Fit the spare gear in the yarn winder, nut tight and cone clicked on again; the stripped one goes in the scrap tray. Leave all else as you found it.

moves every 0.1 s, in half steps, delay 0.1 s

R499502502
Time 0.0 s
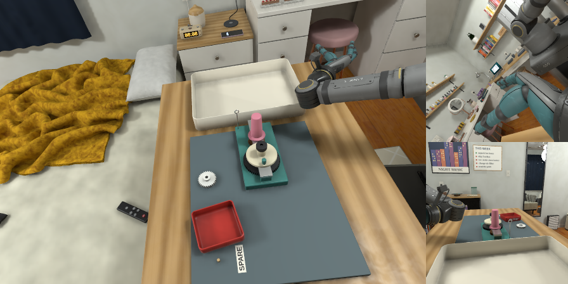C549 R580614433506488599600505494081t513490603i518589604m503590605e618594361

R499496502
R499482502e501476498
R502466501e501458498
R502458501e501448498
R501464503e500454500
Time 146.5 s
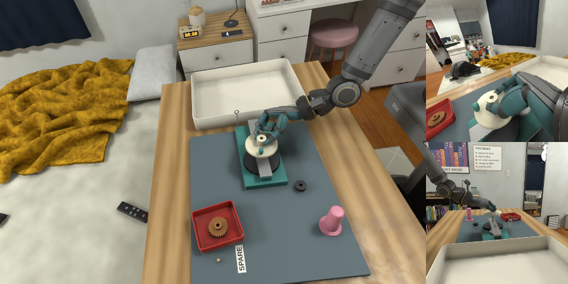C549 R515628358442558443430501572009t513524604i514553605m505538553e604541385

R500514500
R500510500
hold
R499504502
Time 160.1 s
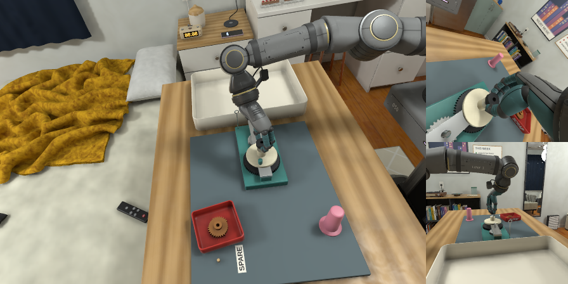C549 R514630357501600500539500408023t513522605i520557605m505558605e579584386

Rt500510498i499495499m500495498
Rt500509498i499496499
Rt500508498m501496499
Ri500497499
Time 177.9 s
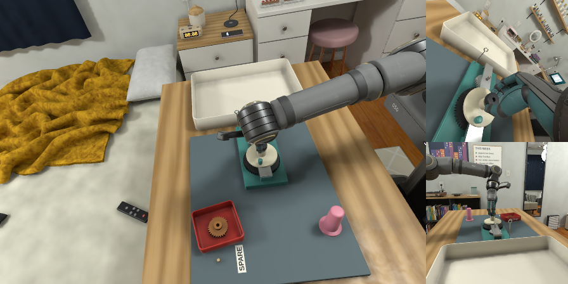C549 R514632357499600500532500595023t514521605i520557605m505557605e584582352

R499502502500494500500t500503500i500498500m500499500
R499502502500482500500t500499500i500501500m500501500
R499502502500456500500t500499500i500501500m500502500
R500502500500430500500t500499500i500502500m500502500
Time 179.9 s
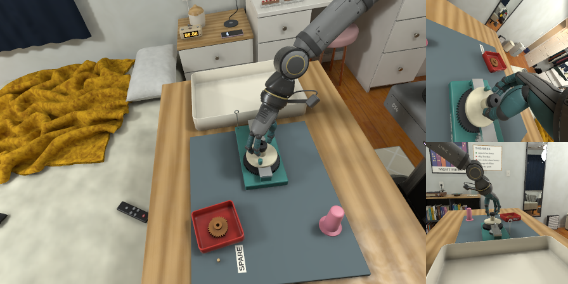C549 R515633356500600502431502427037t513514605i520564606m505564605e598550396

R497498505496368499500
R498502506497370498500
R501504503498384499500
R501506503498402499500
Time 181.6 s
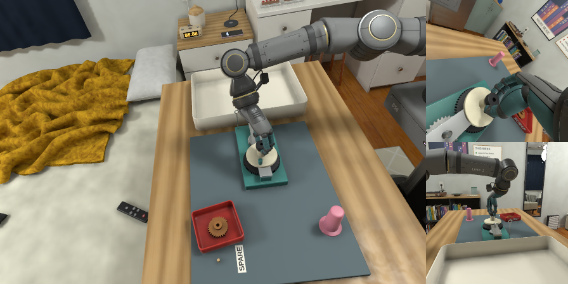C549 R514632357500600500538500408026t513519605i520558606m505558606e579584387

Rt502529489i498486495m499488495
Rt502527490
R500500500500506500500t502527490i498485495m500487495
R498500499500526500500
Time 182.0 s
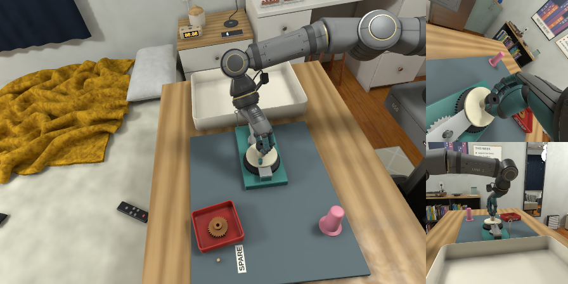C549 R514632357500600500538500408022t514522604i520556605m505557605e579584387

R498500499500554500500
R500500500500588500500t502525491i498486496m499488496
R500500500499612502500t501524491i498487496m499489496
R502500501499626502500t501522493i498489497m499491497
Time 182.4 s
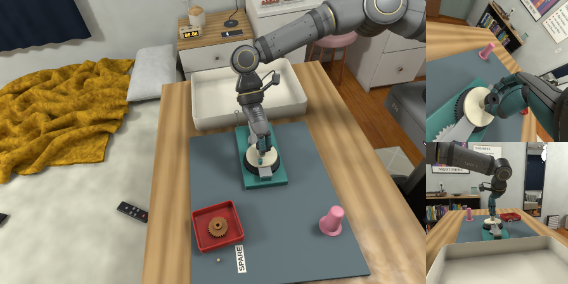C549 R514632357500600501505501400022t514521604i521556605m506556605e583575397

R502502501499630502500t501520494i498490497m499492497
R500502500500630500500t501518495i498492498m500493498
R500504500500628500500t501516495m500494498
R502506501500622500500t502515496i498493498
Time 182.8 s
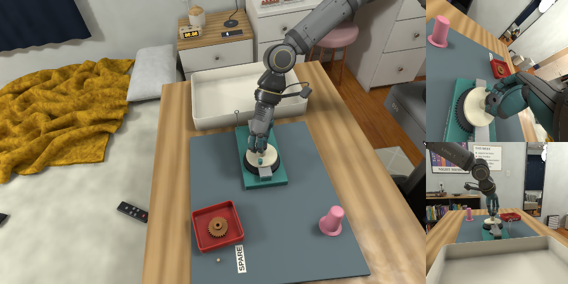C549 R514632357501600501435501424023t512521604i521556605m505557605e595556402

R501504503500618500500t502514496
R501504503500610500500t503514496e536450343
R501502503500604500500t504518494i498490497m499490496e534474347
R501502503502606501500t504523492i498486496m499487495e529498353
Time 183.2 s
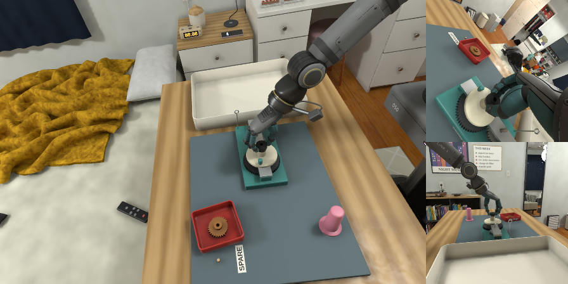C549 R515633357501600500402501482023t512522604i520557605m506558605e602542380

R499502502502614501500t504525491i498485496
R499500502504624501500t503526490i498484495m500486495
R499500502506628502500
R499500502504630501500t502525491i498485495m500488496
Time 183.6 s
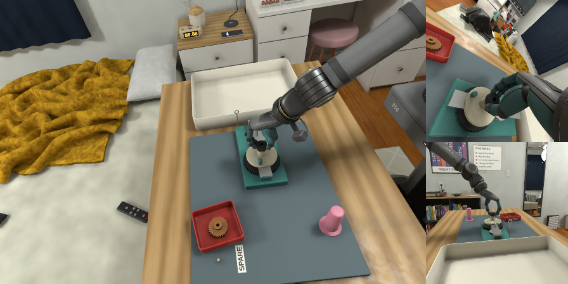C549 R514633357501600498412502548022t514522604i520556605m505557605e605544356

R499500502504630501500t501522492i498488496m499490496
R501502503502630501500t501520493i498490497m499492497
R502502501503630499500t501518495i498492498m499493498
R502502501501620498500t501516495m500494498
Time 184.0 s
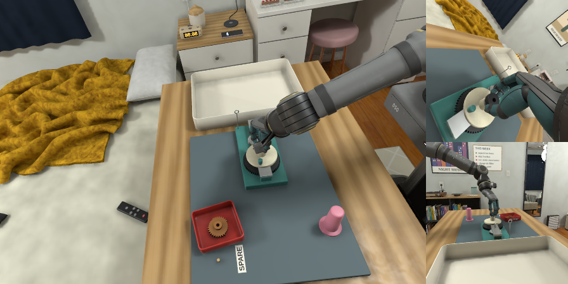C549 R514632357500600499470500596022t514521604i520556605m505556605e599558344

R502502501501600498500t501515496i499493498
R502502501500576500500t501514496m500494498
R502502501500546500500t501513497i499493498m500494498
Rt502514497
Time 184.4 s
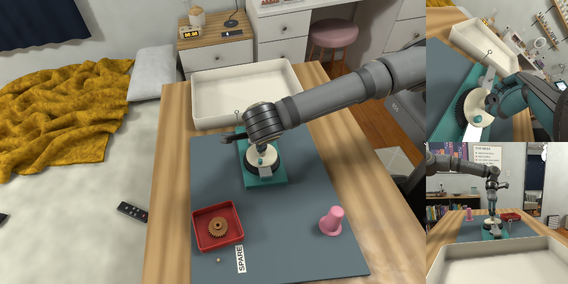C549 R514632357500600501527500596023t513521604i521556605m505557605e587578349

R503502502498506499500t502516495i498491497m500492497
Rt503518495
R502502501
Rt502520494i498490497m499492497
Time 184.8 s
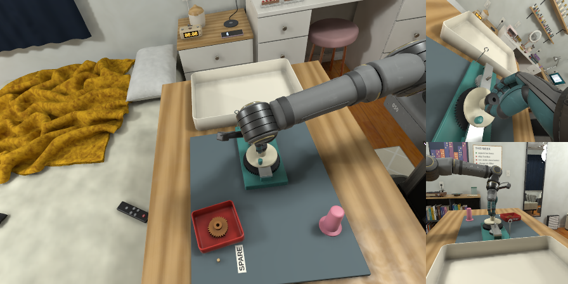C549 R514633357500600500532500595023t514521604i520556605m506557605e584583352

Rt502521493i498489497m499491497
Rt502522493
Rt501516496i499492498m500493498
R502502501500494500500t500504499i500497499m500498499
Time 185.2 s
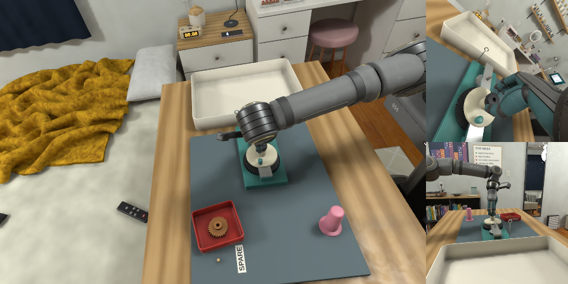C549 R514633357500600500532500595022t514522604i520556605m505557605e584584353

R502502501500482500500t500499500i500501500m500501500
R500500500500454500500t500498500m500502500
R500500500500428500500t500498500i500502500m500502500
R502500501500408500500t500498500i500502500m500503500
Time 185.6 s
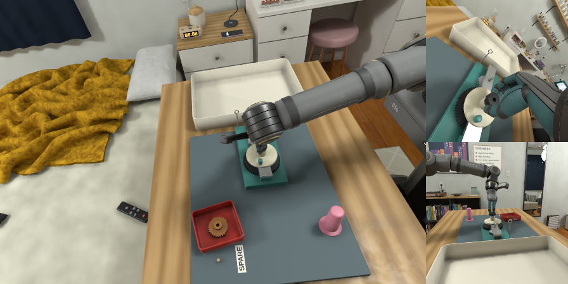C549 R514632357500600500518500598027t514519605i520558605m505559605e587578349

R503502502500390500500t499495500i500505500m500506500
R502502504500378500500i500505500m500505500
R503502502500370500500m500503500
R502504501500368500500
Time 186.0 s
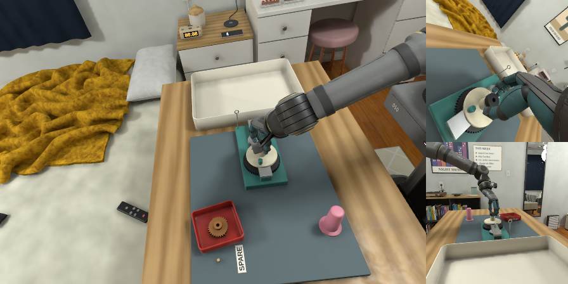C549 R514632357500600500455500589036t514515605i520563605m505564605e599559344

R502504501500366500500
R502506501499370502500t499500500
R502504501497380501500
R499502502497390501500
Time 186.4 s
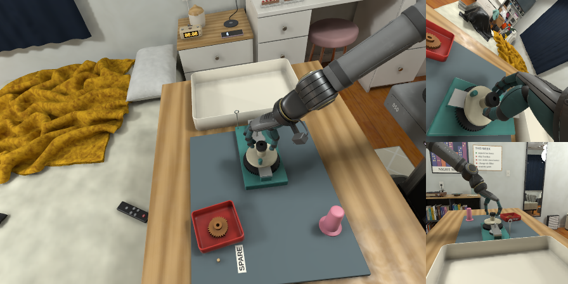C549 R515633357501600500405501531037t513514605i520564605m505564605e605545354

R496498502499398502500e480488651
R496496502499400502500e479508652
R497498501497400501500
R496498502496390499500
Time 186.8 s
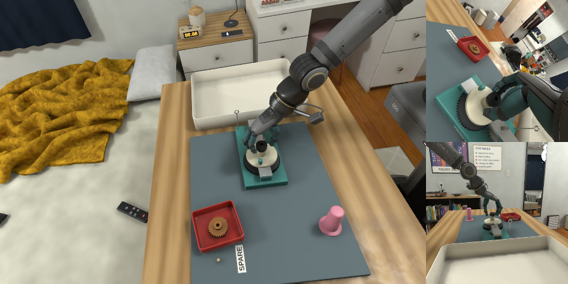C549 R515633357501600502404502471037t513514605i520564605m505564605e602542378

R493494503494380501500
R494492506493372500500
R496494507493370500500
R498500506496368499500
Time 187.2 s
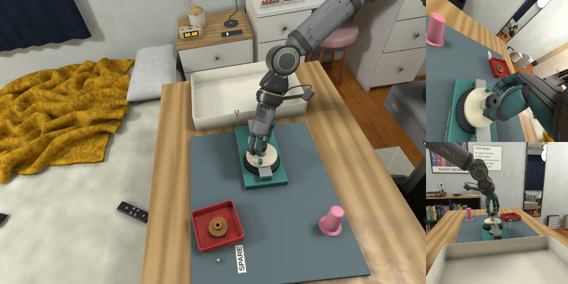C549 R515632356500600502447502415037t513514605i520564605m505564605e596555401

R498504506498370499500
R499504502498384499500
R501504503498402499500
R503504502498434499500
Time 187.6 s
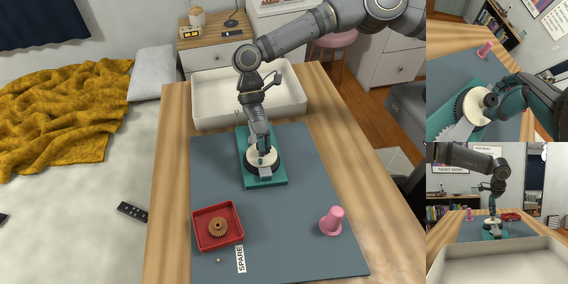C549 R514632357499600500517500402037t513514605i520564605m505564605e584575399

hold
R503504499501488498500
hold
hold
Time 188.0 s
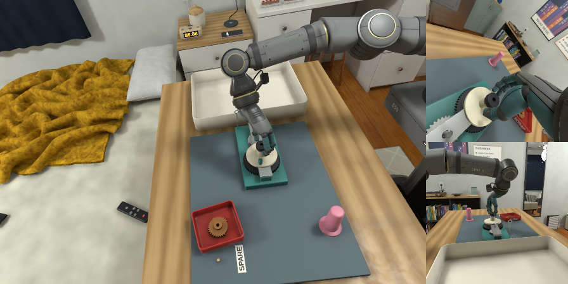C549 R514632357500600500538500408037t513514605i520564605m505564605e579584387

hold
hold
Rt500505500i500495500m500496500
Rm500495500
Rt500505500i500495500m500495500
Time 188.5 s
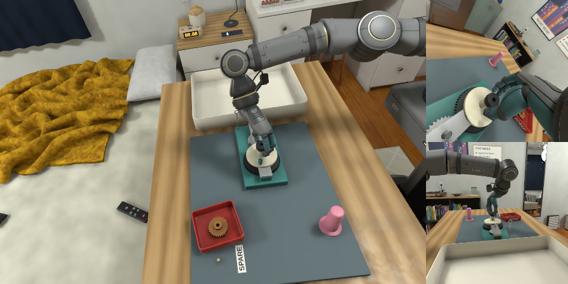C549 R514633357500600500538500408034t513516605i520562605m505563605e579585386

Rt500505500i500495500m500495500
Ri500496500m500495500
Rt501509498i499496499m500497499
Rt502525491i498488496m500490495
Rt505537482i498482493m499484492
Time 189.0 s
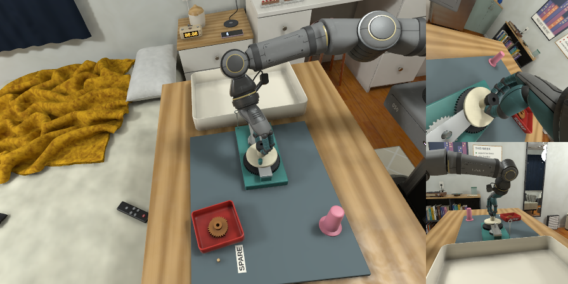C549 R514632357500600500538500408024t513520605i520557605m505557605e579585386

R500500500500506500500t504534485i498483494m499486494
R500500500500526500500i498482494m499485494
R500500500500554500500t504530487i497483494
R500500500500588500500t503527489i497485496m500488496
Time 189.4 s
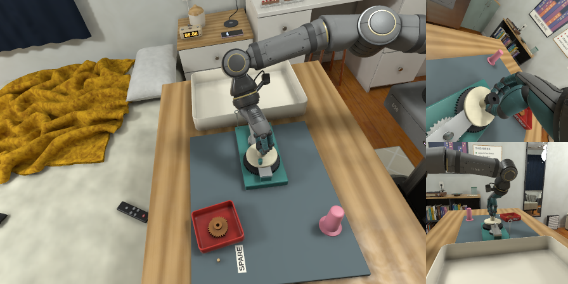C549 R514633357500600500531500405021t513522604i521556605m504556604e580583389

R503500499499612502500t502523492i497488497m500490497
R503500499499624502500t501519494i498490497m501493497
R503502499499628502500t500515496i498491498m501494498
R501504498500630500500t500511497i499493498m501496498
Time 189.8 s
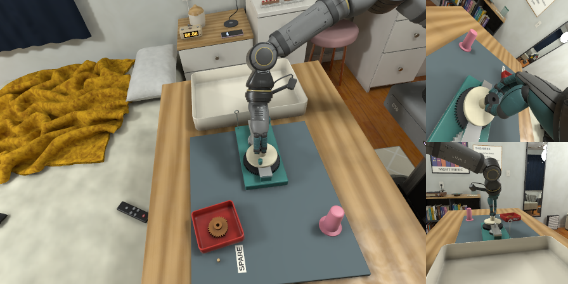C549 R514633357500600501468500405022t513522604i520557605m505556605e590566404

R503504499500628500500t501510498i499494499m500497499
R503506499500622500500
R502504501500616500500t503513496i499493498m500494498
R502504501500610500500t504516495i499491497m500492497e536448336
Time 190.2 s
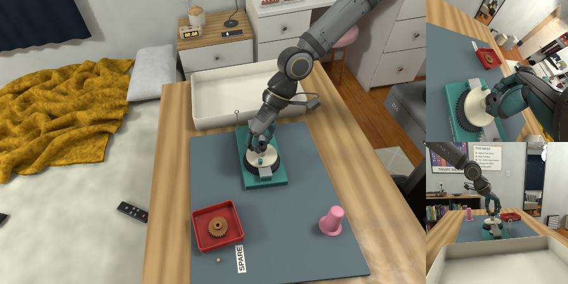C549 R515633357501600501412501452023t511521604i520557606m505558605e599548394

R500502500500604500500t504517495i498490497m500491497e532474341
R500502500502606501500t504523492i498486496m499488496e530498349
R500502500502614501500t504527490i497483495m499486495
R498500499504622501500t504528489
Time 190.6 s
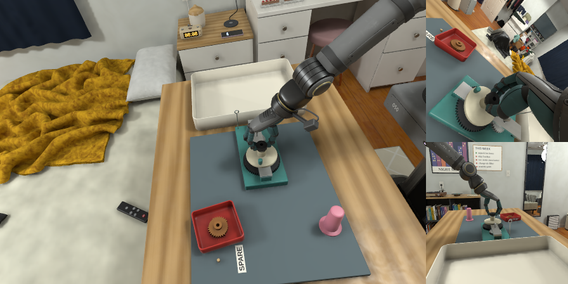C549 R515633357501600498401502513022t512523604i521558605m505557605e604542368

R498500499504628501500
R498500499504630501500t503526490i498485495m499489496
R500500500504630501500t503523492i498488496m500491497
R500502500504630501500t503520494i498489497m500493498
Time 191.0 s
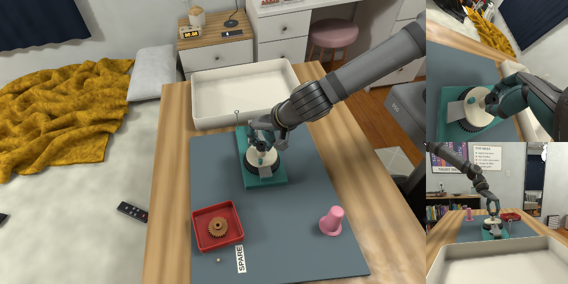C549 R514633357500600499437501577022t512522604i520556605m505556605e604550348

R500502500503628499500t503518495i498491498m500494498
R500502500501620498500t503515496i499492498m500495498
R500502500500600500500t503514496i499493498
R500502500500576500500t503512497i499494498m500496498
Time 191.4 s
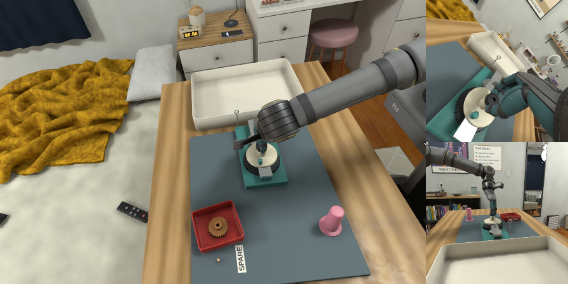C549 R514633357500600500506500600023t512521605i520557606m505556605e593568345

R502502501500546500500t503511497i499493498
Rt503513497i499492498m500494498
Rt503518495i499489497m500492497
Rt503522493i498487497m500490497
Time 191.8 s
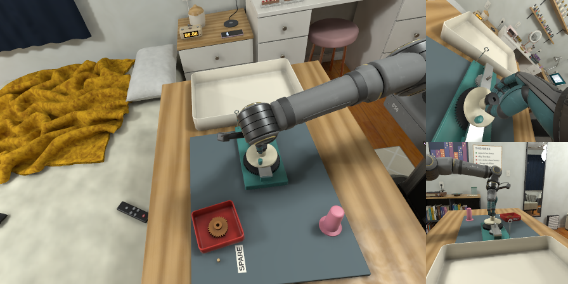C549 R514633357499600500532500595023t513521604i520557605m505557605e584583352

Rt503523492i498487496
Rt502515495i499491497m499494498
Rt503514496
Ri499492498
R501500503
Rt502517496i498491498m500494498
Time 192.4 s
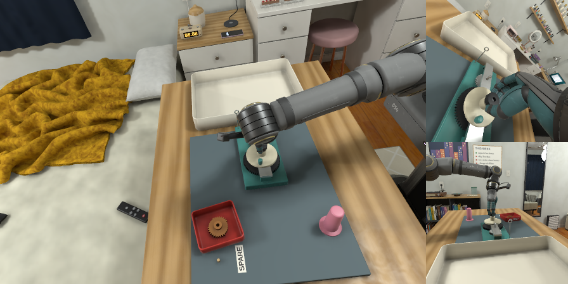C549 R514633357500600500532500595023t513521604i520557605m505556605e584583352

Rt502517495i498490497m500493498
Rt502518495
hold
Rt502517495
R499500502500496500500t501508498i500495499m500497499
R499500502500490500500t500499500i500501500m500501500
R499500502500470500500
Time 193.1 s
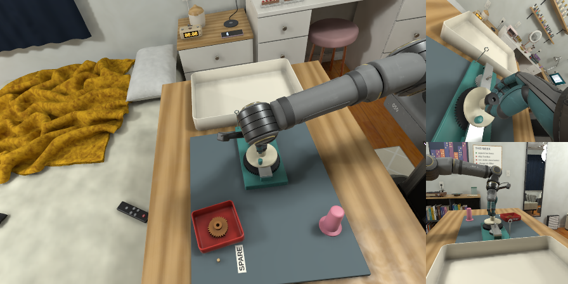C549 R514633357500600500532500595023t513521604i519557605m505556605e584583352

R499500502500442500500t500499500i500502500m500502500
R502500501500420500500t500498500i500502500m500502500
R503500502500398500500t500497500i500504500m500503500
R503502502500384500500t500495500i500505500m500506500
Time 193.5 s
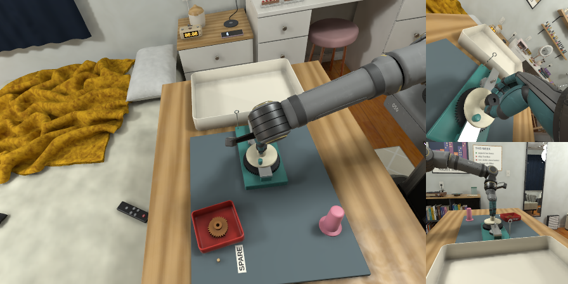C549 R514632357500600500505500600028t513519605i520559605m504559605e591571346

R503504502500372500500m501505500
R502504501500368500500
R503504499500368500500t500499500
R502504501498368499500
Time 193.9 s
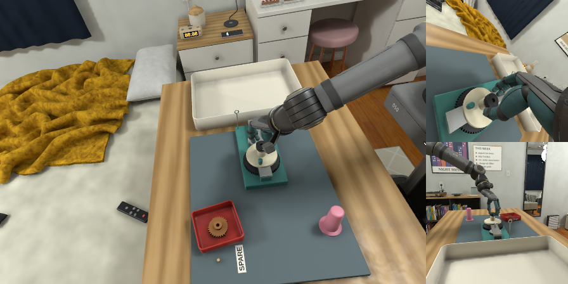C549 R514632357500600500438500578037t513515605i520564605m505564605e603553346

R502504501498376499500
R499502502499386502500
R499502502499394502500e485478644
R499500502499398502500
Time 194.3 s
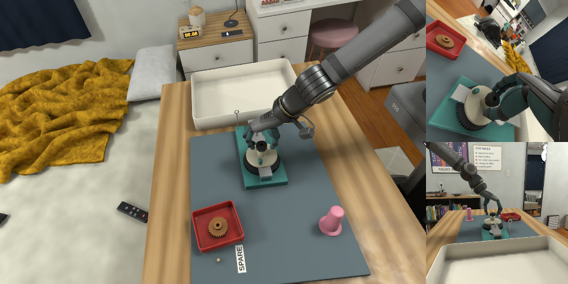C549 R515633357502600500401502515037t513514605i520564605m505564605e604543362

R496498502497400501500e477518656
R496496502497396501500
R494496501494386501500
R493496503493376500500
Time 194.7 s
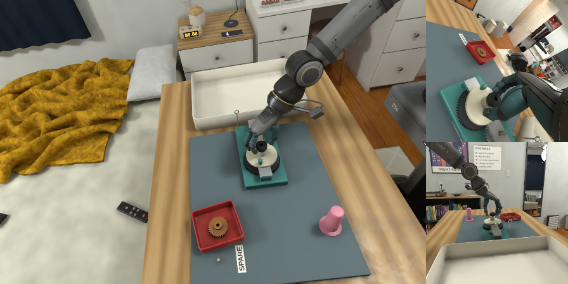C549 R515633357501600503410502456037t513514605i520564605m505564605e600545387

R494494506493370500500
R496496507494368498500
R498500506497368498500
R499504504498376499500
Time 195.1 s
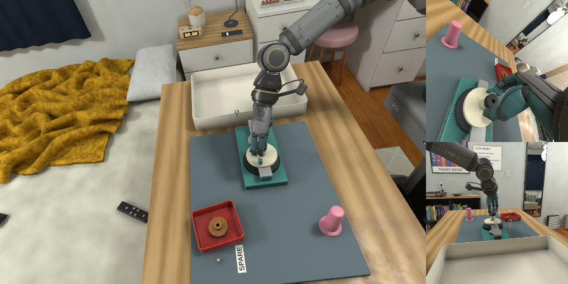C549 R514632356500600501464501407037t513514605i520564605m505564605e592562404

R501506503498392499500
R502506501498418499500
R504504501500450500500
hold
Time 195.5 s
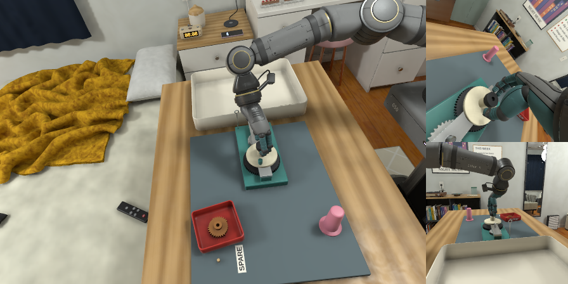C549 R514632357500600500529500404037t513514605i520564605m505564605e581581392

hold
R502502501501498498500
hold
hold
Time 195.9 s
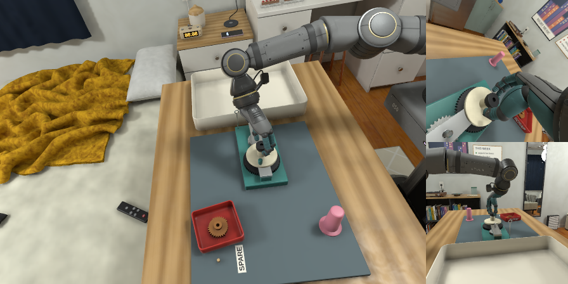C549 R514632357500600500539500408037t513514605i520564605m505564605e579584387

hold
hold
R500502500t500505500i500495500m500495500
hold
Rt500505500i500495500m500495500
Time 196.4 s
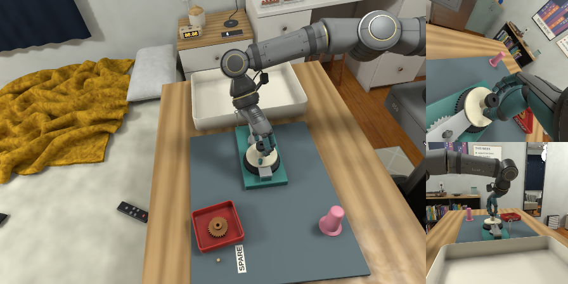C549 R514632357500600500539500408036t513515605i520563605m505564605e579585386

Rt500505500i500495500m500495500
Rt500504500i500496500m500495500
Rt500503499i500498499m500498499
Rt502520494i499491497m499491496
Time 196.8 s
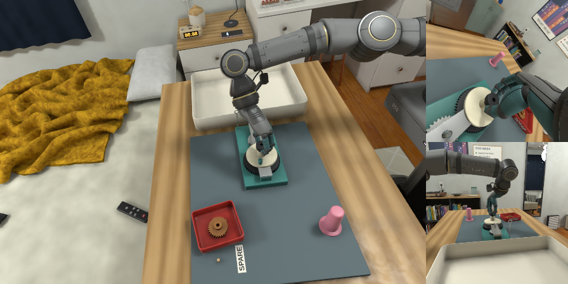C549 R514632357500600500539500408025t513520605i520557605m505558605e579585386

Rt504534485i498484494m499484492
R499502502500508500500t504536483i498482494m499483492
R500500500499528502500i498481493m500482492
R500500500499554502500t503533485i498482494m500483493
R500500500500588500500t503530487i497484495m500484494
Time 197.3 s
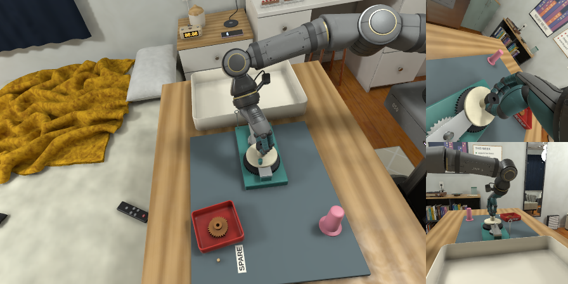C549 R514633357500600500531500405021t513523604i521556605m505557605e580583389

R502500501500610500500t502527489i496486496m499486495
R503502499500624500500t502522492i497489497m499489496
R503502499499628502500t501517495i498491498m499492497
R501504498500630500500t501512497i499493499m500494498
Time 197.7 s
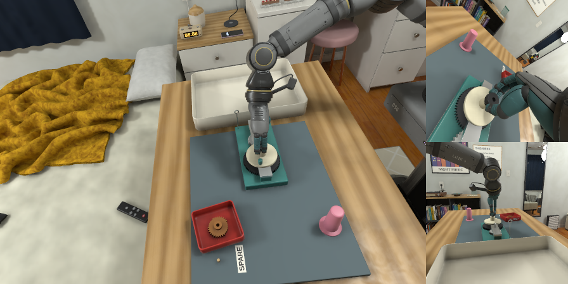C549 R514632357500600501468501405022t513522604i520556605m505557605e589566404

R500504500500628500500t501510497i499495498m500495498
R502506501500622500500t501509498i499496499m500496499
R502506501499616502500
R501504503499610502500t502513497i499493499m500493498e537450342
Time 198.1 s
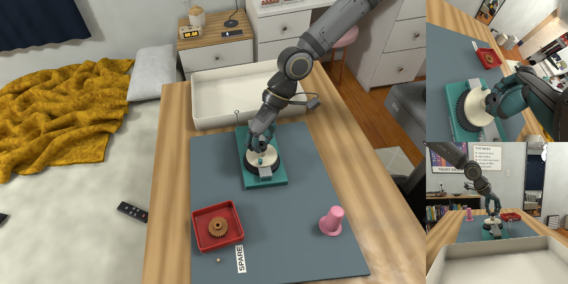C549 R515633357501600501412501452023t512522604i520557605m505558605e599548394

R499502502500604500500t503521494i498488497m500488496e533476344
R499504502500606500500t503524491i498486495m500486494e528500350
R499502502503614499500t503523492m500487495
R499502502504624501500t502521493i498487496
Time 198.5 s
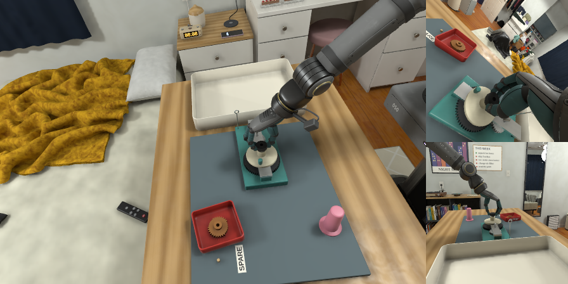C549 R514633357501600498401501513022t513523604i521557605m506557605e604542368

R499500502506628502500m499489496
R500500500506630502500i497489497
R500502500504630501500t501520493i497490497m499491497e459580446
R499502502503630499500t501518494i498491497m500492497
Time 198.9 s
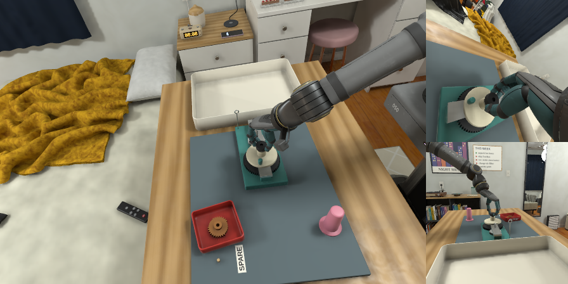C549 R514633357500600499437501577022t514521604i520556605m505556605e604550348

R499502502501630498500t501517495i499492498m500493498
R500502500501620498500t501517495m500494498
R500502500501602498500t502517495i499493498
R502502501501576498500t503516496
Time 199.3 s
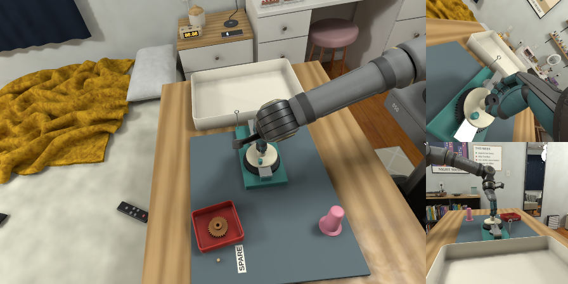C549 R514633357500600500506500600022t511521604i520555605m505557605e592568345

R503502502500546500500t504516496
Rt504517495m500492497
Rt504518495
R502502501i498492498m500492497
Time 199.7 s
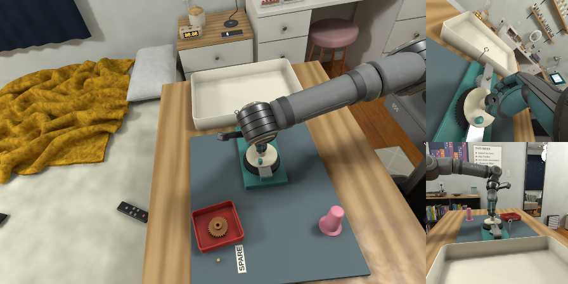C549 R514633357499600500533500594023t512521604i520556605m505556605e584583352

Rt503520494i498491498m500491497
R502502501500498500500t502513497i499494499m500494498
R500502500500492500500t500503500i500498500m500499500
R500502500500478500500t500499500i500501500m500501500
